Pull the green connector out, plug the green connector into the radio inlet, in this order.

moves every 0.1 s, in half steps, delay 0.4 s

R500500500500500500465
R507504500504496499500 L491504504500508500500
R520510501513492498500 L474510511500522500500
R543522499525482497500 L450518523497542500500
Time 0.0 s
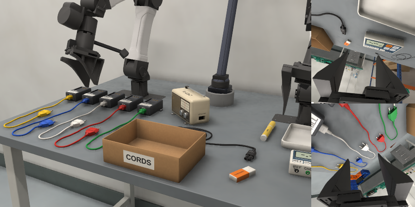C518 R444565502484586452552466422075 L579567432463578449587510452075

R573534495540472494500 L422524538494566499500
R591542494550464494500 L406522551490584502500
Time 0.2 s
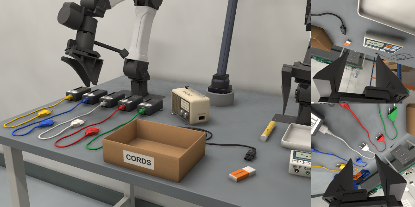C518 R444565502484586452552466422040 L579567432463578449587510452075

R600544496555460495500 L407514563482592505500
R602546502558460496500 L414506573477596509500
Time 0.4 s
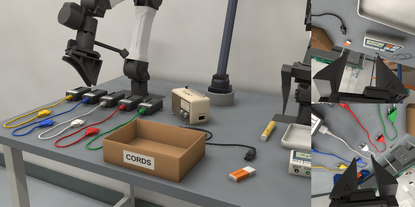C518 R446566501486588454554468422040 L577567433461578451585509448075

R603546508559460497500 L423504581475598510500
R598544514558464499500 L432504592475598513500
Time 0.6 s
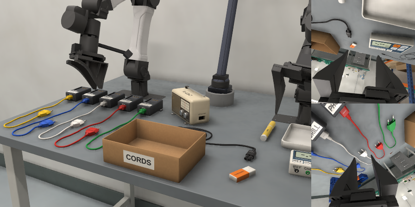C518 R453570500492592461562474426040 L571568436454578457575508434075

R592540516553466499500 L444508601476598512500
R579532518545472498500 L459516612481598511500
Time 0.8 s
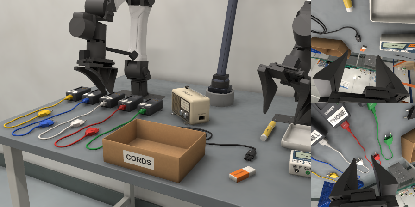C518 R462573498498596472571481432040 L565570441445576465560506420075

R565524516535480497500 L473522619482596510500
R547516511525488497500 L484524624484596511500
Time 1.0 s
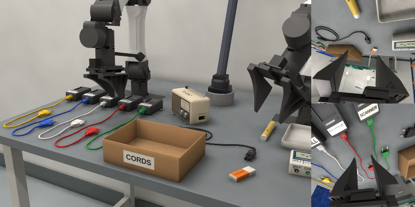C518 R470577498502599485578489439040 L560570447437574474541503409075

R533510509518494497500 L492522628485596513500
L502522631486596515500
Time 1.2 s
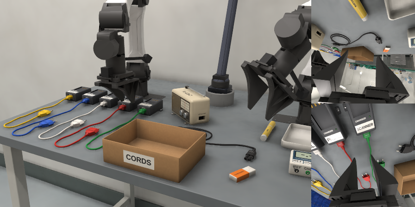C518 R477580498504600497584495446040 L557571454432571485520499402075

R511500502509500499500 L507522632485596518500
L514522632487596519500
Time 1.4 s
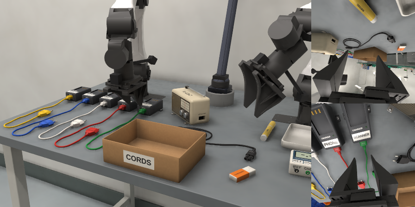C518 R481582499505600504587497450040 L555571462428569497499494400075

R507498500 L519524631488596521500
L517520622487590524500
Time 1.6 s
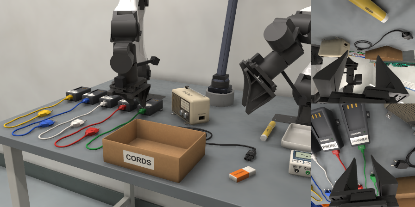C518 R483583500506600507587498451040 L554572470426567510478489403075

L515514609487582526500
L512510587490568527500
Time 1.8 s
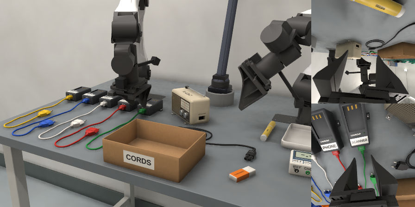C518 R483583500506600507587499452040 L554573479426564523458484411075

L509506565492552523500
L504504544495536518500
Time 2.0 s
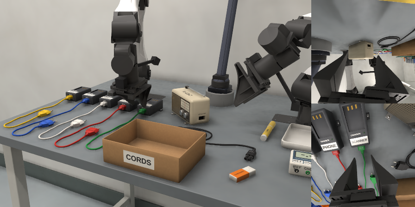C518 R483583500506600508588499452040 L554574488430561536441478422075

hold
hold
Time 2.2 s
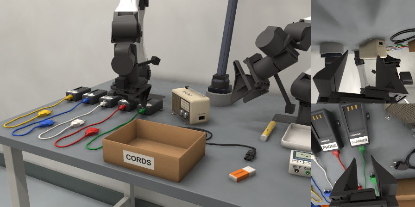C518 R483583500506600508588499452040 L555575494433558546430472435075

hold
R507500500502502499500
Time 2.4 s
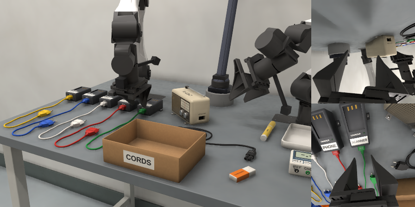C518 R483583500506600508588499452040 L556575498436557551425468442075

R511508505496502498500
R515518511489504498496 L500502510501508504500
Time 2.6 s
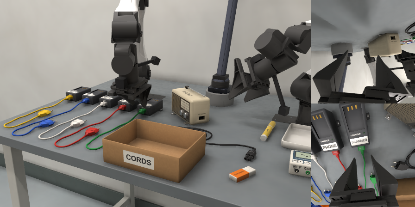C518 R483583500506600508588499452040 L556575499436556553424467444075

R517530517486504498500
R518538519485506496500
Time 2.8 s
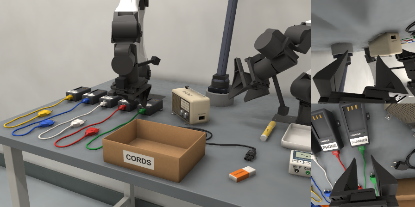C518 R483583500506600508588499452040 L556575499436556553424466445075

R516542508490504497500
R516548501495504496500
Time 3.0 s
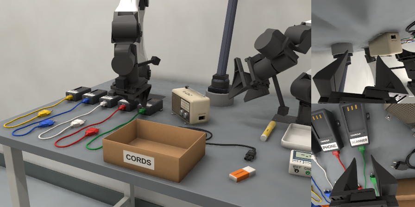C518 R483584501506600508587499452038 L556575499436556553424466445075

R515540497498504497500
hold
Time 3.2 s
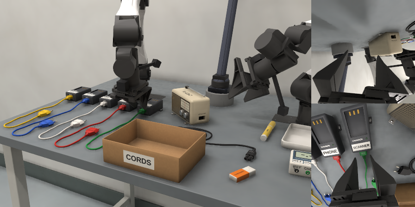C518 R484587504506600508587499451036 L556575499436556553424466445075

hold
R510516500502502496496
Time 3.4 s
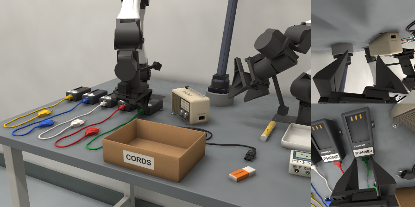C518 R484590505506600506587498451036 L556575499436556553424466445075

hold
hold
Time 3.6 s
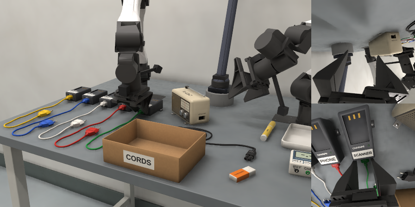C518 R485591505506600505587498450036 L556575499436556553424466445075

R510512503502502496468
hold
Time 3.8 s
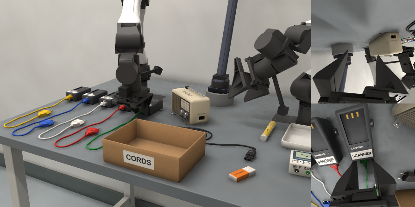C518 R485592504506600505587498450032 L556575499436556553424466445075

hold
hold
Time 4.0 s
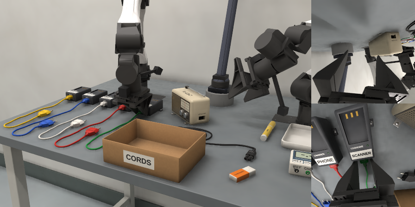C518 R485592504506600505587498450032 L556575499436556553424466445075

hold
hold
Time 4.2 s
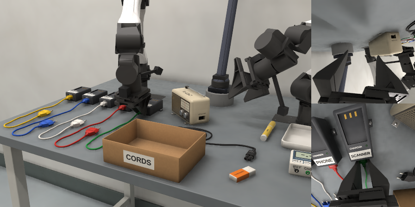C518 R484592504505600504586497450019 L556575499436556553424466445075

R495506489498500501500
R485502472491500504500
R474500438478500511500
R464498403462500515500
R453492367448502520500
R442484331432504526500
R430474293417506529500
R418462255402508535500
R404446220388512539500
R395432197377514545500
R398436212385514542500
R408440240394512538500
R420442275410508532500
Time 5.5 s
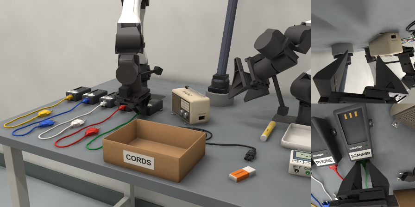C518 R484592503505600504586497450019 L556575499436556553424466445075

R458448385454502515500
R496472512508496501500
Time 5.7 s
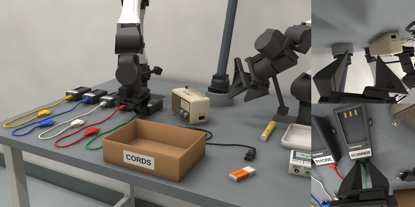C518 R483592502505600503586497450019 L556575499436556553424466445075

R512482565531494495500
R512480562528494495500
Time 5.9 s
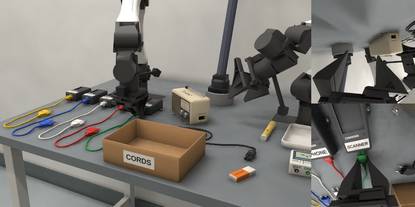C518 R477589484496597477585492448019 L556575499436556553424466445075

hold
R507484527
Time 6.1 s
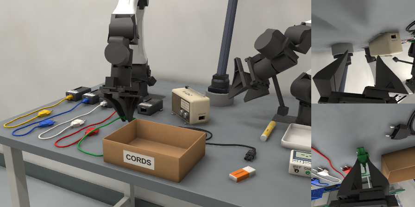C518 R474585474493593465585488449019 L556575499436556553424466445075

R505484514506496498500
hold
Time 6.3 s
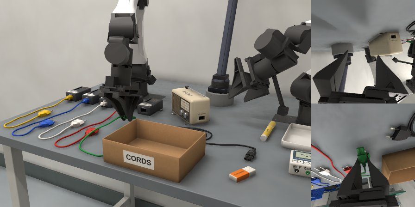C518 R475585479494596472585491448019 L556575499436556553424466445075

hold
hold
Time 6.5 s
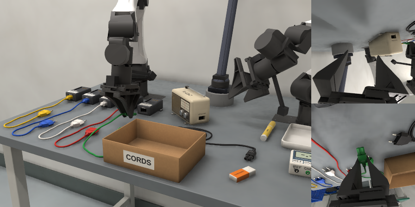C518 R475585482494597477585493448019 L556575499436556553424466445075

R504484495
R505486494
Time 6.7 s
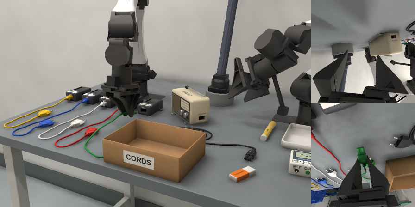C518 R476585483494598479585494448019 L556575499436556554424466445075

R521488488500486497500
R541492481505476497500
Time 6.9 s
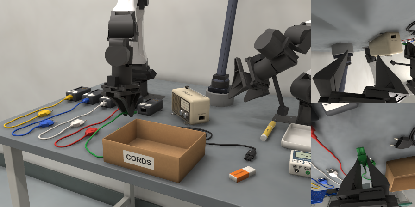C518 R476585484494598480585494448019 L556575499436556554424466445075

R570490468504464495500
R598492458504454492500
R616498460504448492500
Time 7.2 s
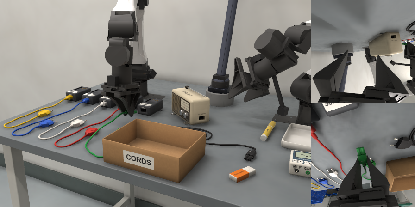C518 R476585484495598480586494448019 L556575499436556554424466445075

R626498463503444490500
R631504464504444492500
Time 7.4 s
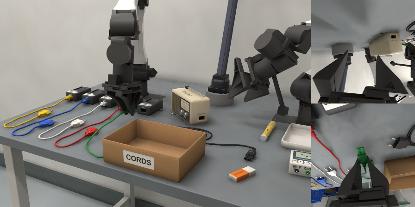C518 R479583481496598479588494454019 L556575499437556554424466445075

R636510468507444495500
R638516474512444499500
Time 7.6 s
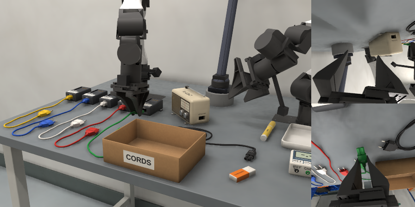C518 R487583477499598479593493464019 L556575499437556554424466445075

R635520483516446501500
R624522496522448504500
